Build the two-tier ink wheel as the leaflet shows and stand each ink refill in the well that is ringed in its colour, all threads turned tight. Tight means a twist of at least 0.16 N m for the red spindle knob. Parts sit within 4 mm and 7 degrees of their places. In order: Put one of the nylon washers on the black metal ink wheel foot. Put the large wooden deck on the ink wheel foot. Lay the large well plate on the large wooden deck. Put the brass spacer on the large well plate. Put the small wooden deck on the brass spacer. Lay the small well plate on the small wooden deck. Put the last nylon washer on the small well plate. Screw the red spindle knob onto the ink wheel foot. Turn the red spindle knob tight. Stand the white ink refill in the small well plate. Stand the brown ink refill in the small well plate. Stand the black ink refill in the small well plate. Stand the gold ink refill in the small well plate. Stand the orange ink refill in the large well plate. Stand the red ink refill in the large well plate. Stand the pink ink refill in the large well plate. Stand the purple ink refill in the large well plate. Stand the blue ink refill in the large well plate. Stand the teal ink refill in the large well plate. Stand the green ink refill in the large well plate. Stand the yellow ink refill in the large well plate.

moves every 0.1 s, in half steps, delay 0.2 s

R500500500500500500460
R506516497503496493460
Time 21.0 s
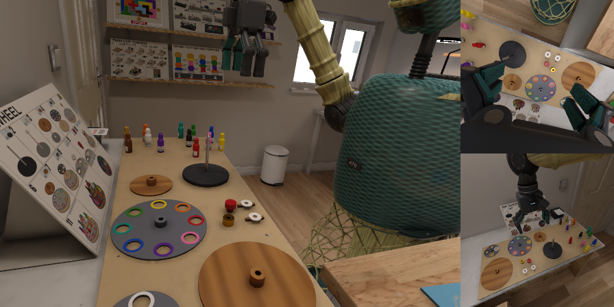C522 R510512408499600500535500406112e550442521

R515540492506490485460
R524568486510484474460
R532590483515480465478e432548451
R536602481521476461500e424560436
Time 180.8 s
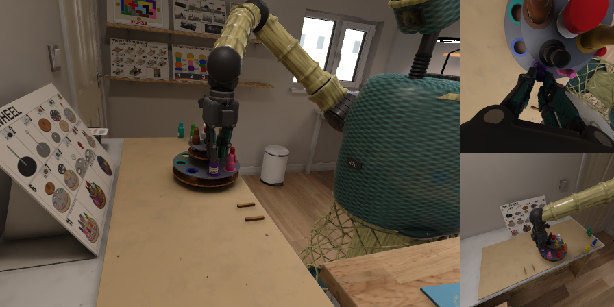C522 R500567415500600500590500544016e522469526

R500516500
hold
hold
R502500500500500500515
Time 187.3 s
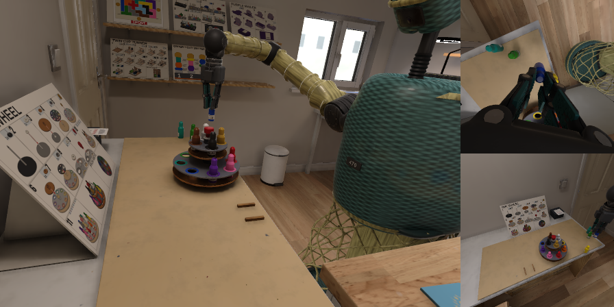C522 R488550508499600500594501466016e555501609

R494448406e469430426
R492462400e464440420
R491474396e464442416
R493480394e465446414
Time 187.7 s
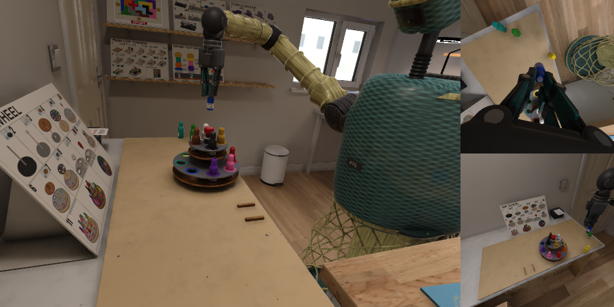C522 R487536489499600500594501466016e550483595

R492482392e467452412
R492482392e467458410
R493484394e469464410
R493484394e470468407
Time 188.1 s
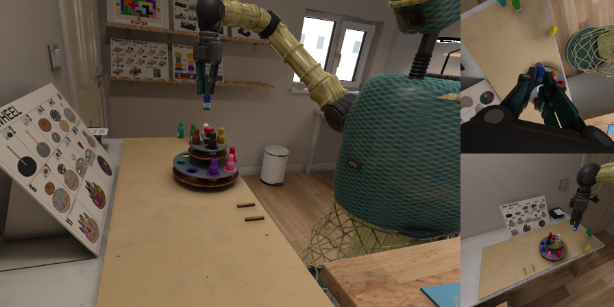C522 R485532466500600500594500466016e542471575

R491488392e472474405
R491496392e472478403
R491512394e470486405
R492532400e469496412
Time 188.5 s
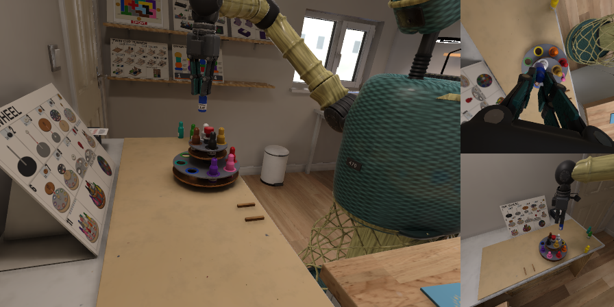C522 R484529443500600500594500467016e536464554

R493552410e466506420
R494574428e467516436
R495590448e467524450
R496602470e469530468
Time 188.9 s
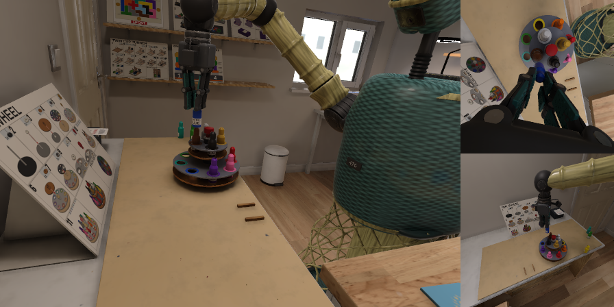C522 R482537422500600500594500467016e529462534

R498600484e471530482
R499582496e476526489
R500556500e485518496
R500528502e492510499
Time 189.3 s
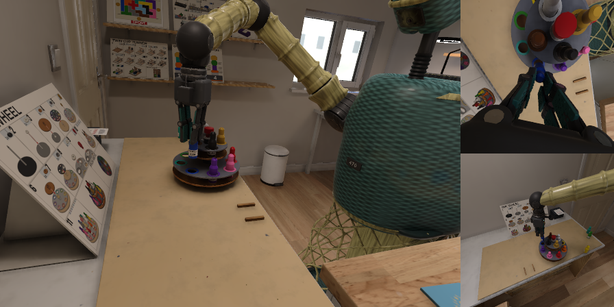C522 R482557416500600500594500467016e523468526

Re498504500
R500500502
hold
hold
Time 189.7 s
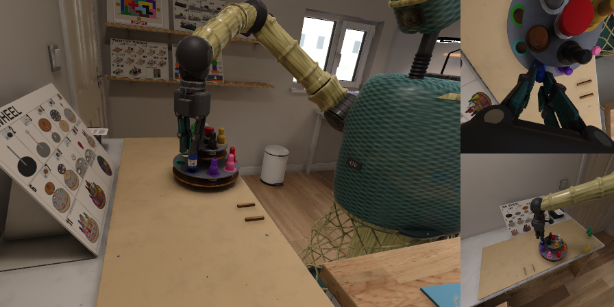C522 R482563416500600500594500467016e521470525

hold
R500510498
R502522498
R502528498500498500500
R500530500
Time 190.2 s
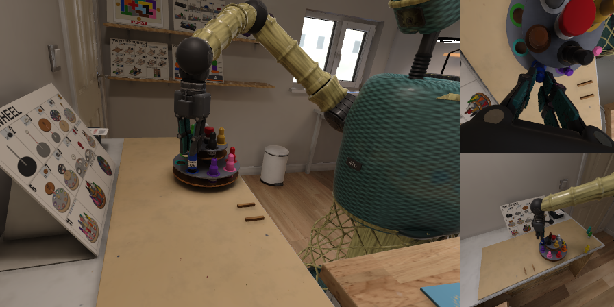C522 R482564416500600500594500467016e521470525

R500528500
R500526500e490512497
R502516500e492510499
hold
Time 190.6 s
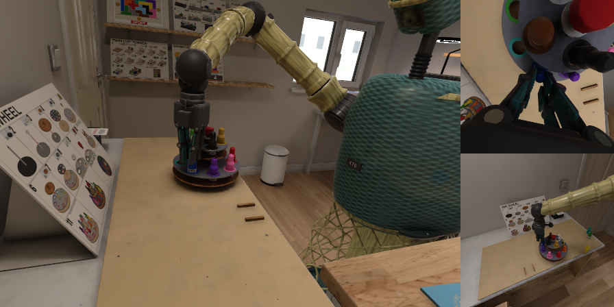C522 R482570416500600500595500467016e519472524

hold
hold
R500500500500500500515
hold
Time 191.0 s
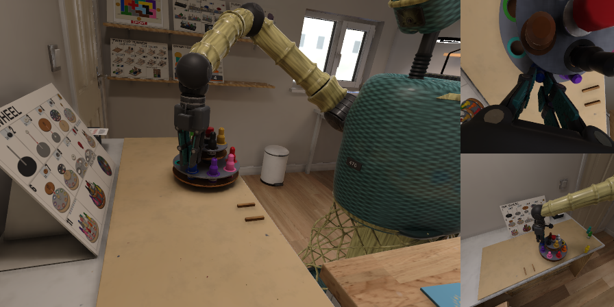C522 R482572416500600500595500467016e518473524

hold
hold
R500494498
R500474500
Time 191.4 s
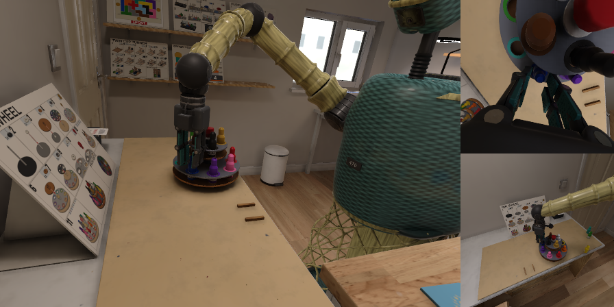C522 R482572416500600499595500467031e518473524

R500446502
R499418508500502500500e523474517
R497402519500506500500e526472529
R490406542500510500500e530474542
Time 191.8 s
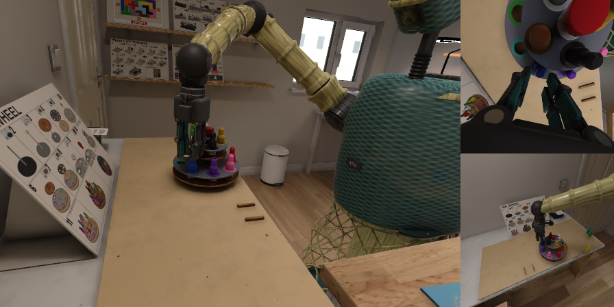C522 R482564417500600499594500467031e520471525

R485420563500514500504e530480554
R478448584500518500500e528490569
R474478597502520500500e523500575
R472502603502522500500e519510578
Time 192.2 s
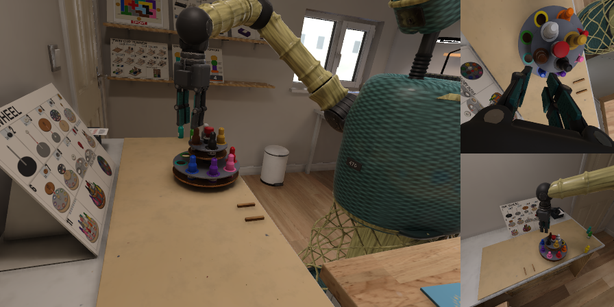C522 R479545427499600499591500459034e526466534

R473514605502522500500e519514578
R473520607502522500500e519518576
R473520605502522500500e521520574
R472522603500522500500e520524572
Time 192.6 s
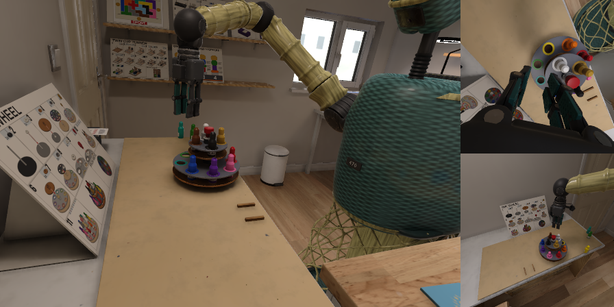C522 R473546449499600499584500445035e531467551

R472522603500522500500e522524570
R474522603502522500500e522526566
R472520603502522500500e523528563
R472520601502522500500e523528561
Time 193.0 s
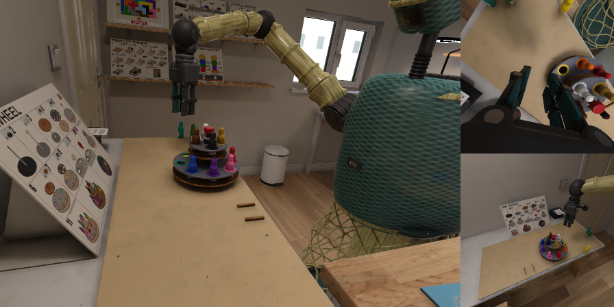C522 R467551472499600499573500432035e535473568

R472520603502522500500e525530559
R474520603502522502500e524530557
R475520605502522502500e524532555
R472518603502522500500e524532551
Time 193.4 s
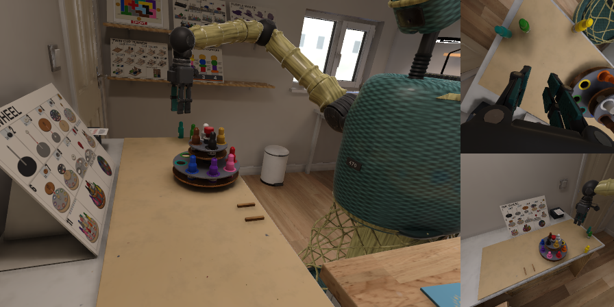C522 R460555494499600499561500421035e540479581

R472524601502522500500e521536547
R478536584502518500500
R483548565502514502500
R491552536502508502500
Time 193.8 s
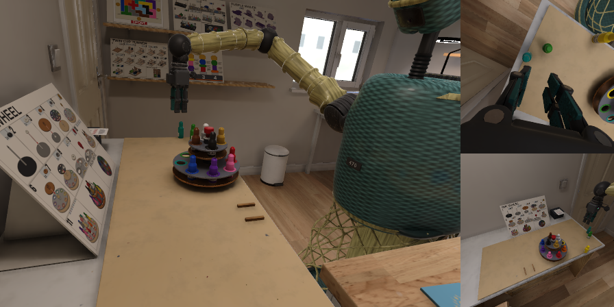C522 R454560516499600499548500412035e545487593

R496544513
R500526500
hold
hold
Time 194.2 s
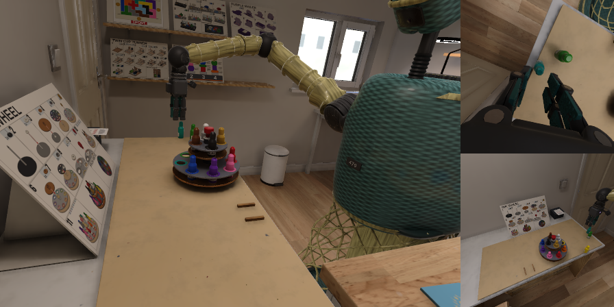C522 R452571523499600500543501410035e546492597

hold
hold
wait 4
R500514498498502500500
R500528498e495516505
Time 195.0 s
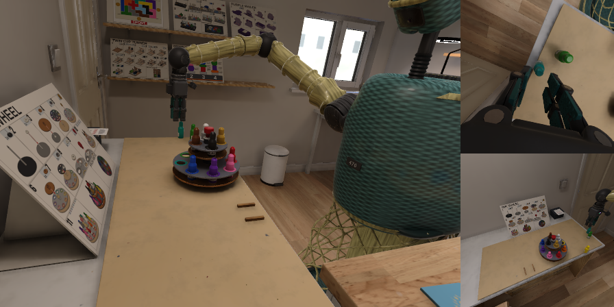C522 R453571523499600500543501410035e546492597

R500534500e493518505
R502528500
R502516500
hold
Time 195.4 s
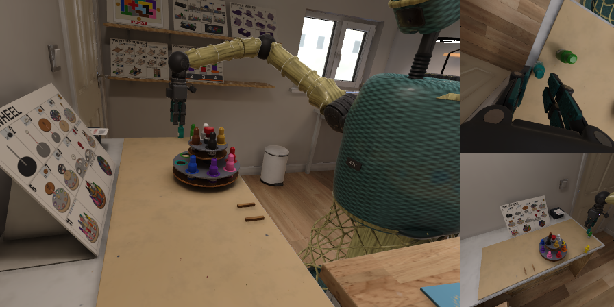C522 R452576523499600500542500409035e545494598

hold
R502498498500500500474
hold
hold
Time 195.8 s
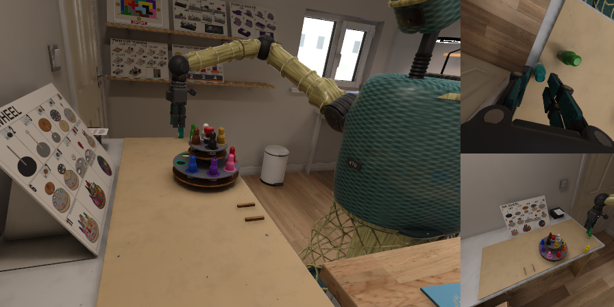C522 R452578523499600499543500409035e544495598

hold
R500500500
R500500500500500500493
hold
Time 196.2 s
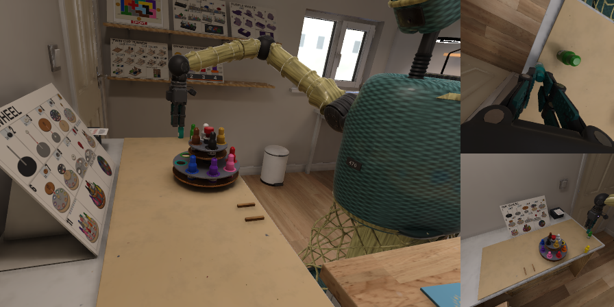C522 R452578523499600499543500409016e545495598

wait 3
R501476496
R504452487
R508440460e499470480
R513448434e487464464
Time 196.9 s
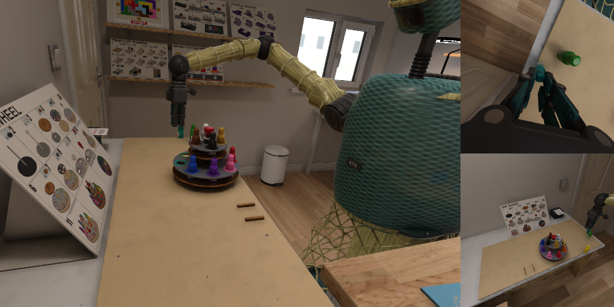C522 R452576523499600499542500409016e545494598

R513464411e479460451
R516476401e474460443
R519480396e473462439
R519480396e473462437
